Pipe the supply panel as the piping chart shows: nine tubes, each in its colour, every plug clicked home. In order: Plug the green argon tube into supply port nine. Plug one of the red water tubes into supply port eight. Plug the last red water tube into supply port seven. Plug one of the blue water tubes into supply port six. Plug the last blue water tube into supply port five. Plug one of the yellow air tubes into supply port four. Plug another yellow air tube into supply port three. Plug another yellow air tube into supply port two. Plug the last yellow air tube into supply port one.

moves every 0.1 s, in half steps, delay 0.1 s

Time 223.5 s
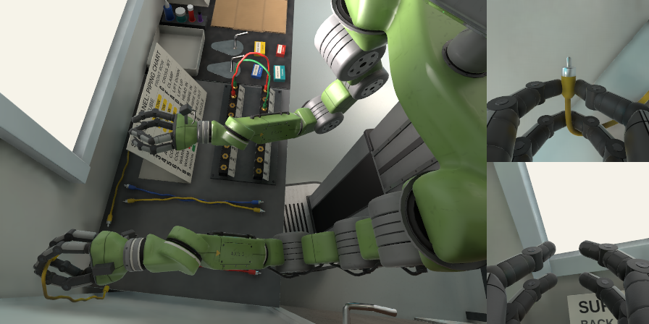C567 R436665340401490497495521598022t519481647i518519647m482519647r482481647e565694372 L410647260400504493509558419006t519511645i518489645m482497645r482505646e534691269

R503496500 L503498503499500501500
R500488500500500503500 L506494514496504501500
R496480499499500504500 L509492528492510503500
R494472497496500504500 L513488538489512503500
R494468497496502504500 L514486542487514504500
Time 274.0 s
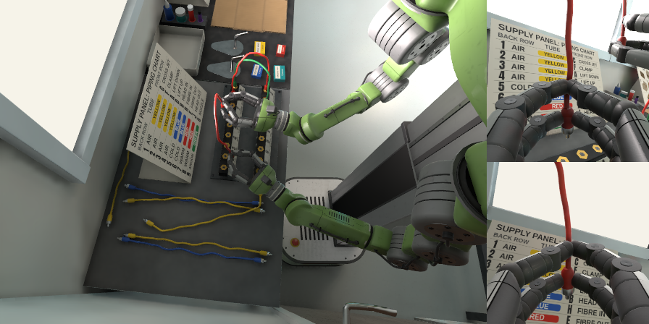C567 R492679372404484524528470591000t519499644i518508648m482510645r482488645e615686396 L497705343425484564566480572000t518504646i518494647m482489645r482511645e613700272

B480506448
B484505458
B488503468
B492502479
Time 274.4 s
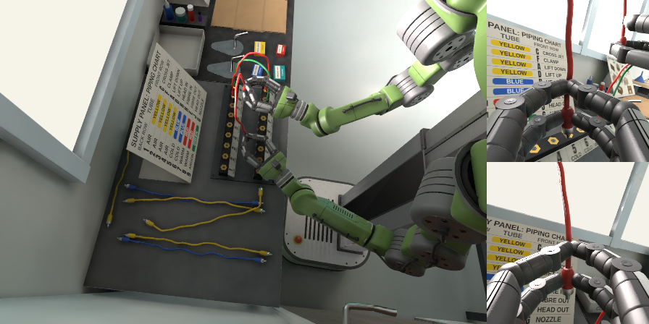C567 R508680386409484537540470586000t519499644i518508648m482510645r482488645e634686392 L508705357435484574576480562000t518504646i518494647m482489645r482511645e612700269

B496501490
hold
hold
hold
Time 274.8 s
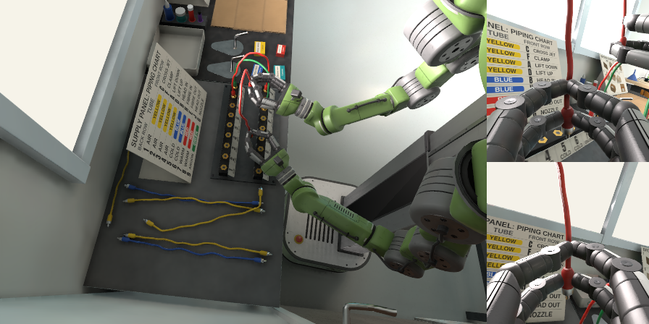C567 R510680388410485540543470585000t519499644i518508648m482510645r482488645e639686390 L510705359437485576577479560000t518504646i518494647m482489645r482511645e612700269

hold
hold
R518512500497502501500 L482494518499504502500
R536528500494502499500e521506522 L460490540498508504500
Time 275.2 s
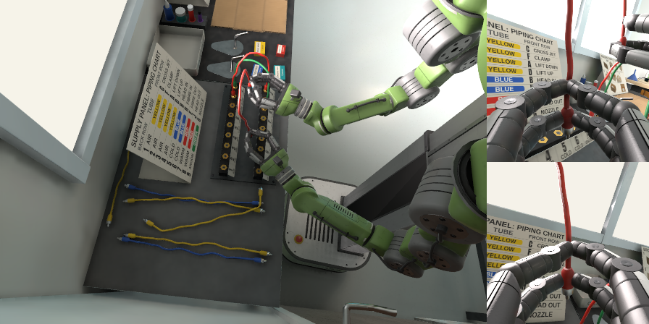C567 R510680388410485540543470585000t519499644i518508648m482510645r482488645e638686390 L510705359437485576577479560000t518504646i518494647m482489645r482511645e612700269

R543538499493502501500e525512530 L446486558496512504500
R542540497490502502500e517510533 L444488566493514505500
R538544488490498502500e510502534 L449488575492518507500
R531546478489494504500 L460492580490520506500
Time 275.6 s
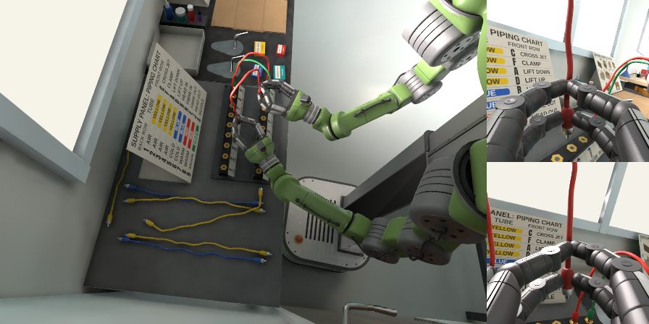C567 R519688388410487542544476587000t519499644i518508648m482510645r482488645e643687396 L499702372445484582583485553000t518504646i518494647m482489645r482511645e599703277

R526548475489490504500 L469494583489524508500
R522552478487484504500 L476500584489526508500
R515558483485478504500 L482510580487530509500
R509562487485472504500 L491522576486534511500
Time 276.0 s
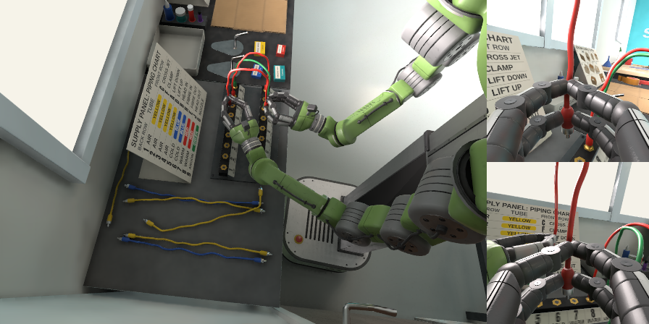C567 R524699383407488534536485592000t519500644i518508648m482510645r482488645e644687402 L492702390461488591592493538000t518504646i518494647m482489645r482511645e582702288

R502564492483468503500 L504542563487534509500
R498566495484468501500 L513558549487532507500
R499558497488474496500 L515558528488522505500
R501546498492482494500 L512544513494512504500
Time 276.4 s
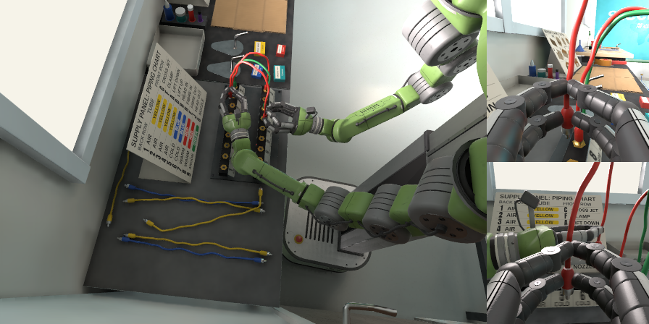C567 R524712381402489516516496599000t519500644i518508648m482510645r482488645e652688396 L493712403483494598599501517000t518504646i518494646m482489645r482511645e568699298

R500524500496490496500 L509526504497506501500
hold
R501498498 L502498501497500501500
hold
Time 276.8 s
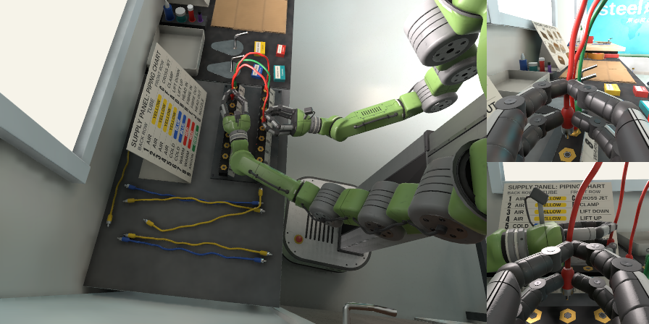C567 R524717381401492510510499599000t519500644i518508648m482510645r482488645e654689388 L495717404487496599599503513000t518504647i518494646m482489645r482511645e564698301

L501498498
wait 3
L502496496
hold
L501498498
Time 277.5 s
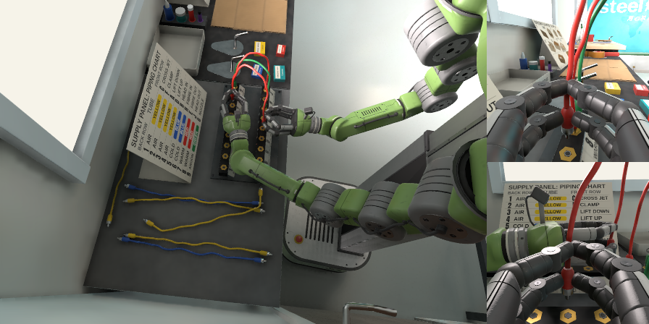C567 R524717381401492510510499599000t519500644i518508648m482510645r482488645e654689389 L495717404487497599599503513000t518504647i518494646m482489645r482511645e565698300

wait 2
L501498498
R501504498 L501502498
R501512498 L501512498503500499500
R501518498 L502518501
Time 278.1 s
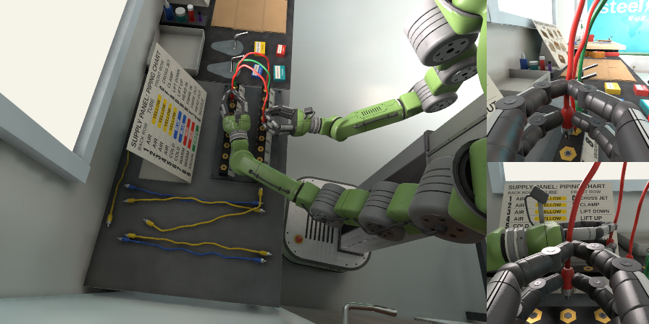C567 R524717381401492510510499599000t519500644i518508648m482510645r482488645e654689388 L495717404487497599599503513000t518504647i518495646m482489645r482511645e564698300

R498520499498500499500 L502522501
R498520499 L502520501
R501516498 L501516498
R503514499 L503514499
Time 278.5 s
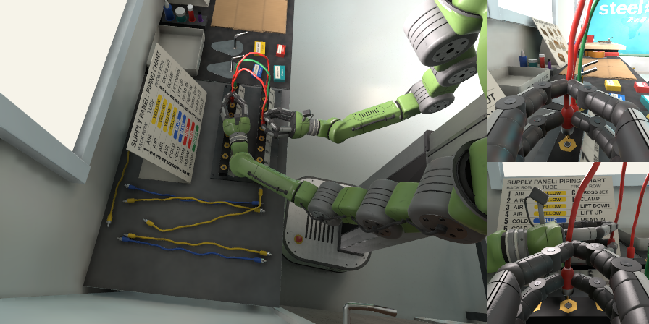C567 R524722381401493510510499599000t519500644i518508648m482510645r482488645e653690388 L495721404487496599599502513000t518504647i518495646m482489645r482511645e563697302

R501512498 L501512498
R501510498 L501508498
R503508499501500498500 L501506498
hold
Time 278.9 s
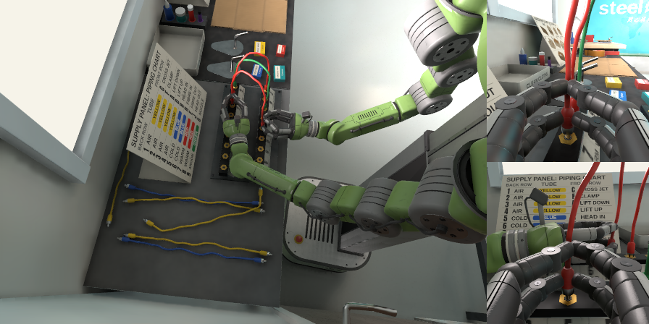C567 R524724381401492510510499599000t519500644i518508648m482510645r482488645e652691388 L495723404487496599599502513000t518504647i518494646m482489645r482511645e562697302

R501504498
hold
hold
hold
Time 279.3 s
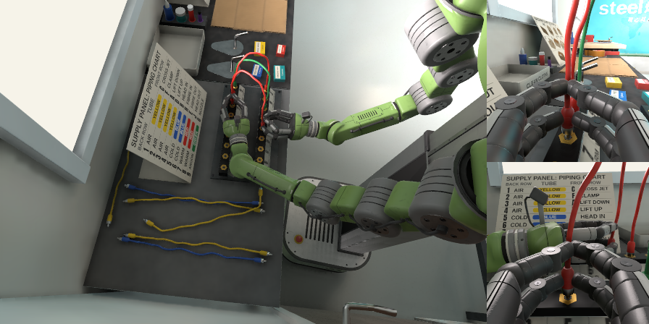C567 R524724381401492510510499599000t519500644i518508648m482510645r482488645e652691388 L495723404487495599599502513000t518504647i518494646m482489645r482511645e562697302

R501510498 L501510498
R501516498 L501516498
R501522498 L503522499
R501526498 L501526498
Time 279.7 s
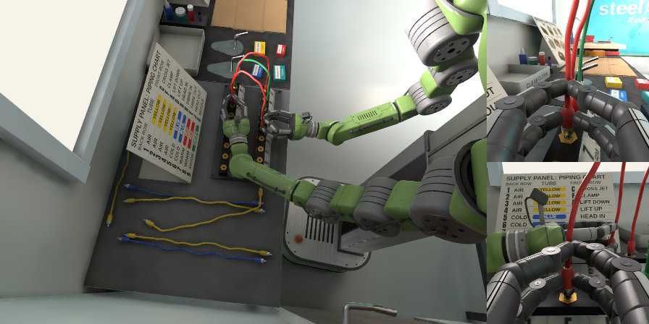C567 R524724381401492510510499599000t519500644i518508648m482510645r482488645e651691388 L495724404487495599599503513000t518504647i518494646m482489645r482511645e561696303

R502528501 L502528496
R500524500 L502530496
hold
R498520499 L500522500
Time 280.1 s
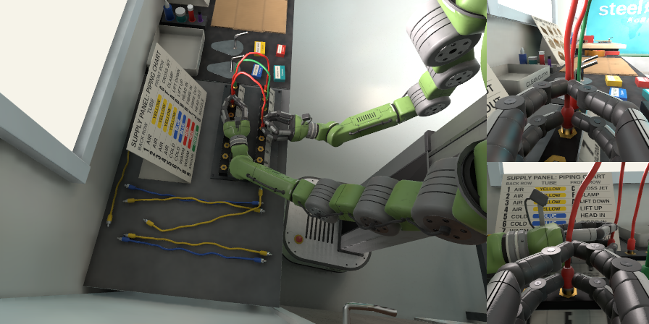C567 R524726381401491510511499599000t519500644i518508648m482511645r482489645e650692387 L495725404487494599599504513000t518504647i518494646m482489645r482511645e560696304

R497508501 L501510498
R497496501 L501498498
R500496500 L500494500
R500496500
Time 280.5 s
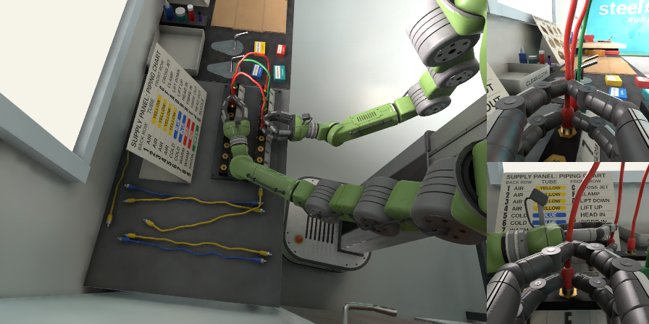C567 R524726381401492510510499599000t519500644i518508648m482510645r482489645e651692388 L495725404487495599599503513000t518504647i518494646m482489645r482511645e561697303

hold
hold
Rt499527480i500453460m500457468r500543469 Lt501466475i500545462m500543467
Rt499518488i500463473m500466479r500534479 Lt501476483i500535474m500534478r500466479
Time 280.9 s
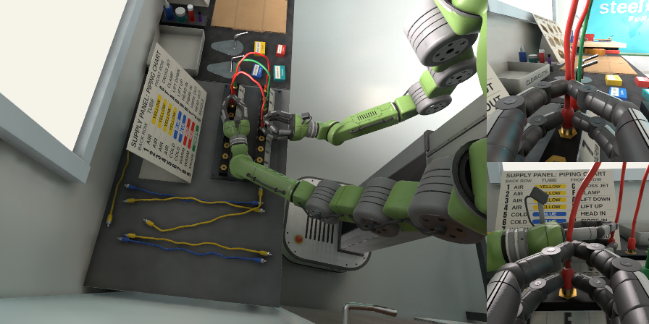C567 R524725381401493510510499599000t519500644i518508648m482510645r482489645e651691388 L495725404487496599599502513000t518504647i518494646m482489645r482511645e561697303

Rt500498498i500488491m500488494r500512494 Lt501497495i500510493m500512494r500488495
Rt500483503i500508499m500506501r500495501 Lt500513500i500489500m500494501r500506501
Rt500482502i500512499m500509501r500493501 Lt500516501i500485500m500491501r500508501
Rt500485503i500514501m500510501r500492501 Li500483502m500491502r500508502
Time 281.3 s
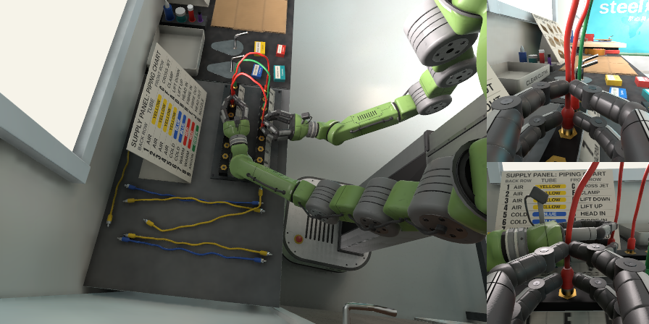C567 R524725381401493510510499599003t519490645i518509645m482513645r482486646e652691388 L495725404487496599599502513002t518510645i518492645m482487645r482514646e561697303

Rt500494501i500508501m500507501 Lt500505501i500491501m500494501r500506501
Rm500502501r500498501 Li500498500m500499500r500502500
R506500496m500499500r500501500 L503502495i500501500r500499500
R522498491499500502500t500501500i500499500 L505502480498502499500m500501500r500499500
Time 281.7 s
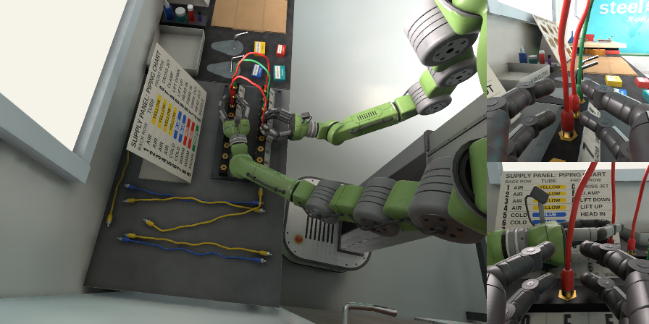C567 R523725382401493510510499599023t519480647i518520646m482520647r482479647e651691388 L494725404487496599599502513023t518519647i518480646m482480647r482520647e561697303

R540496487500502504500 L507498463
R547490483503504504500 L499486439498498504500
R539480480505506503500 L487472424499492506500
R510460467507504504500 L466458429502482510500
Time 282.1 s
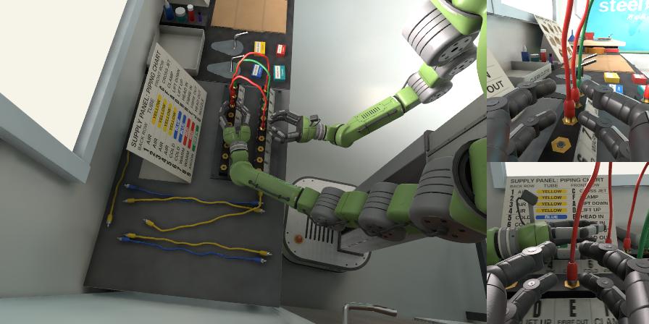C567 R531724379401491511512499599022t519481647i518519646m482519646r482481647e652689397 L494723395486497599599504514023t518519647i518481646m482481647r482519647e565699298

R480442454509498504500 L453446443508472511500
R469428451508492506500 L447440453510466512500
R474426458511490505500 L451440455509466509500
R479426467511488505500 L460442460511466510500
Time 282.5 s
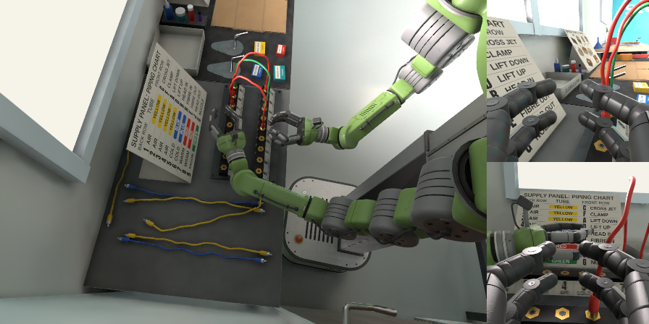C567 R528711370401488508509493599022t519481647i518519646m482519646r482481647e647688406 L484712383467492594594510533022t518519647i518481646m482481647r482519647e572701292

R480428474511486505500 L469446464512464508500
R477432479511486505500 L480454470513464506500
R473436482509486504500 L487462473511466505500
R474444485509488504500 L492480476508470502500
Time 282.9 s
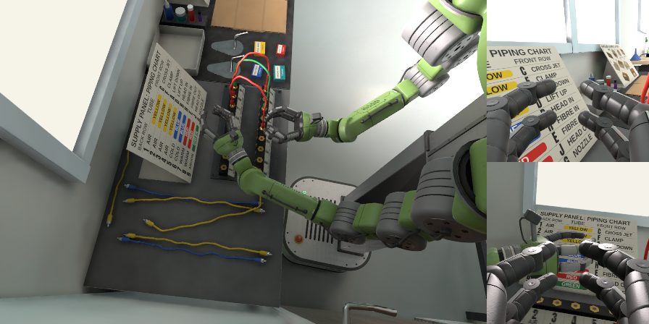C567 R523697365401484498501485599021t519481647i518519646m482519646r482481647e649687402 L477701376446483583582511556022t518519647i518481646m482481647r482519647e578702289

R480456490507492504500 L496490480505476498500
R489474495504496502500 L499496488504486497500
hold
hold
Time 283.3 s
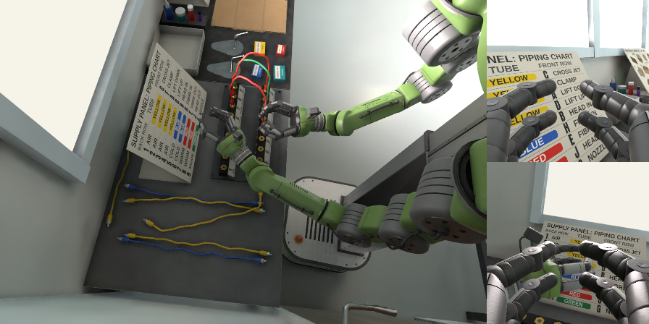C567 R519689363402482493496482598021t519481647i518519646m482519646r482481647e650687396 L476699372435481574574509567022t518519647i518481646m482481647r482519647e583703288

hold
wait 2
B502499506
B506498516
B511496528
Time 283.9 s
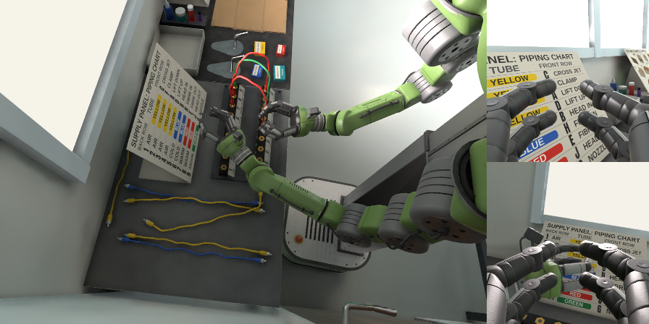C567 R519689363402482492496482598021t519481647i518519646m482519646r482481647e650687397 L476699372435481573573509568022t518519647i518481646m482481647r482519647e583703288

B515494539
B519493549
B523492558
B526492566
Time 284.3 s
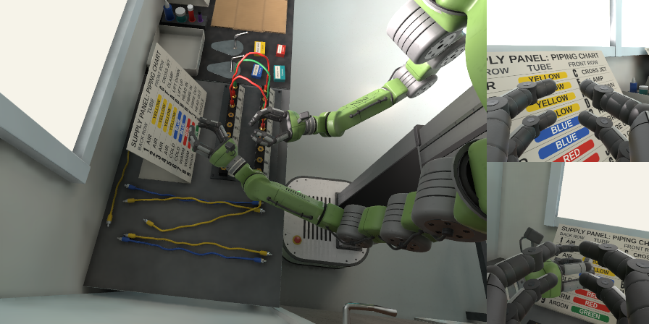C567 R510689355403482482485482597021t519481647i518519646m482519646r482481647e637687403 L467699359427481566566509575022t518519647i518481646m482481647r482519647e582703287

R498500499 B528491573
B530490577
B531490580
B532490581
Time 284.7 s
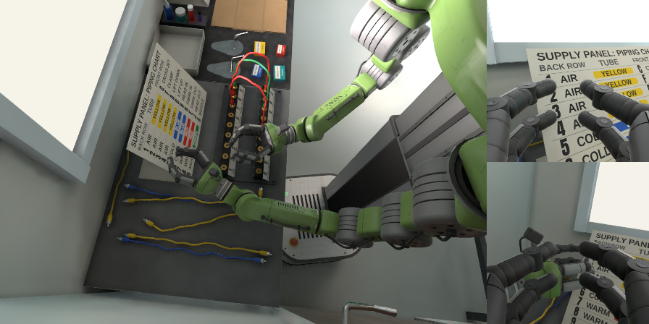C567 R496689338409482463466482592021t519481647i518519646m482519646r482481647e611687410 L452699333415481550549509587022t518519647i518481646m482481647r482519647e580703286

L501500499 B532490581
B531490578
B529491574
B526491568
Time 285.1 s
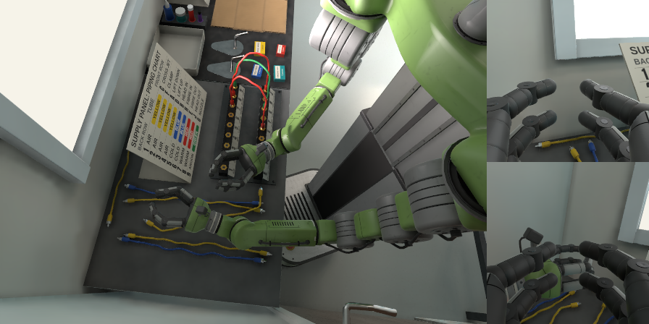C567 R484689315420482442445482582021t519481647i518519646m482519646r482481647e579687412 L443699300406481528527509596022t518519647i518481646m482481647r482519647e579703284

B523492561
B520493553
B516495543
B512496532
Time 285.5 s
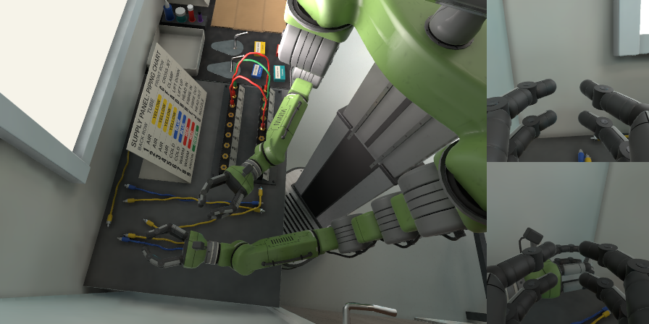C567 R479689295432482429431482570021t519481647i518519646m482519646r482481647e555687408 L442699273402481511509509599022t518519647i518481646m482481647r482519647e578703282

B508497520
hold
hold
hold
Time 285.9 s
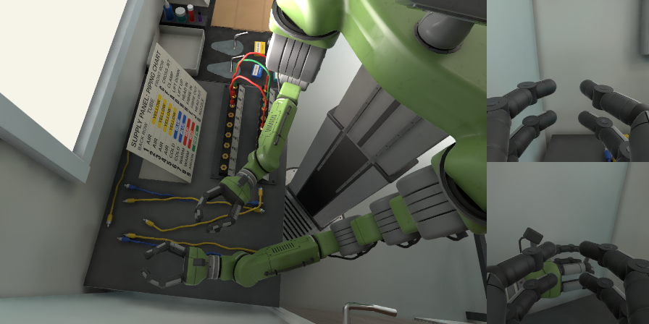C567 R479689288437482424427482566021t519481647i518519646m482519646r482481647e547687406 L442700263402481504503508600022t518519647i518481646m482481647r482519647e578703281

hold
hold
hold
R482494497504500499500 L524524495503500495500
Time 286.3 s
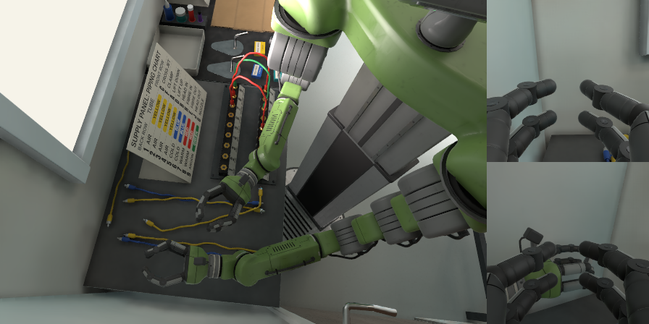C567 R479689288437482425427482566021t519481647i518519646m482519646r482481647e547687405 L443699264402481505503509600022t518519647i518481646m482481647r482519647e578703281

R465488494508500500500 L550550493503498491500
R452484488512500498500 L573568494504498486500
R445486477514498498500 L584570499505500482500
R436496457518492498500 L584566507502502479500
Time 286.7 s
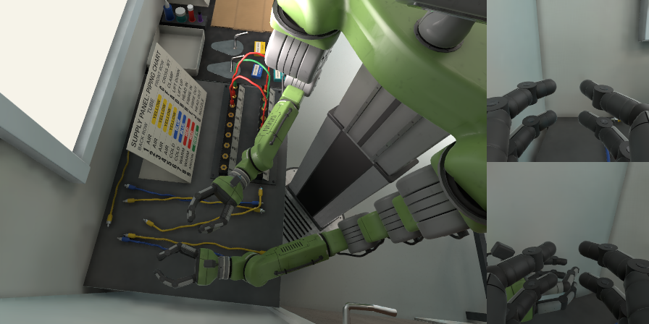C567 R472688286437486424427479565021t519481647i518519646m482519646r482481647e551688400 L451708262401487503503506600022t518519647i518481646m482481647r482519647e586704283

R428506439522488497500 L579558517499504475500
R424512438525482494500 L562544523496508474500
R430514451529478491500e450492415 L544528526495512472500e524492511
R440518469532476490500 L531516526494512473500
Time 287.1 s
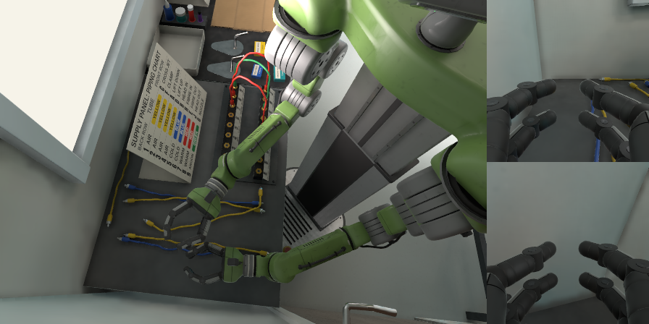C567 R458688275443499418421472555021t519481647i518519646m482519646r482481647e547690382 L467721266400505506507506600022t518519647i518481646m482481647r482519647e600701289

R450520480534476489500 L524508524494512473500
R457522488534478489500 L517500522494512473500
R462524491532478490500 L516496518495512472500
R462528491533476492500 L517492515495510472500
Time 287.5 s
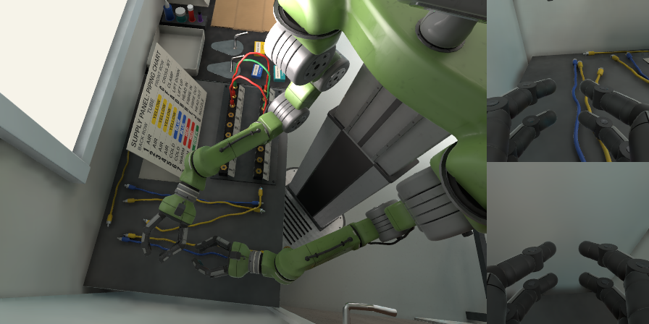C567 R447693269458522412412467534021t519481647i518519646m482519646r482481647e536688369 L473724271404525514517508598022t518519647i518481646m482481647r482519647e603699290

R459532490534476494500 L518488511495508472500
R457532488534476496500 L519488509495506472500
R457534488532476496500 L523488507495506472500
R457532488532474496500 L525488507495504472500
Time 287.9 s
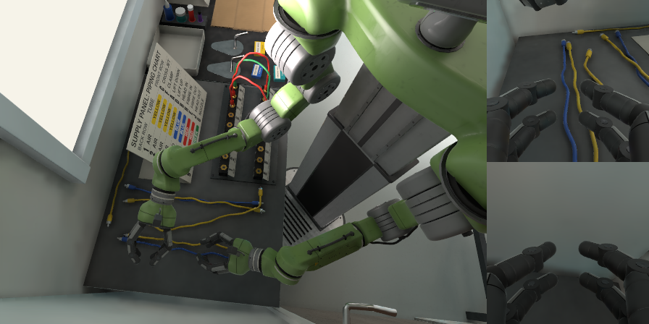C567 R439701267475544414407466510021t519481647i518519646m482519646r482481647e520686359 L476723273412544519524507597022t518519647i518481646m482481647r482519647e603696290

R457532490533474498500 L525488505497502471500
R462530491532474502500 L523490501497502471500
R467534494530476503500 L525492499497502471500
R474532496531476505500 L525494499497500471500
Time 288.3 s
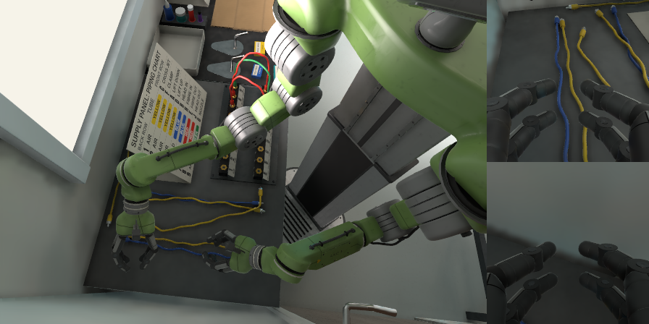C567 R430708264491562422407467484021t519481647i518519646m482519646r482481647e503680350 L482721274423561519527504596022t518519647i518481646m482481647r482519647e601694289

R479530498530474507500 L523494499497498471500
R486528502528474510500 L522496497495498472500
R489528505529474512500 L524498495495498472500
R497526509528474514500 L524500495497498471500
